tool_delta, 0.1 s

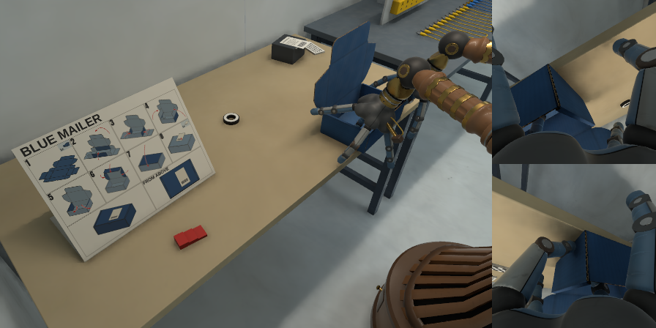R 511 726 1070, -37 92 15, -83 -25 -50, 5, tips 0 -8 176, 116 0 177, 0 16 174, -115 0 177. L 321 718 883, -40 91 12, -42 -7 -91, 165, tips 0 95 179, 146 0 158, 5 -90 180, -146 0 158. Base. Camera 748, -1 68 74, 100 1 0

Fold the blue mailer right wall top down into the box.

R478520511500500500495t500521485i500500500m499480487r500500500 L476502520494501502505i499500500m503495500r500500500 B500500500
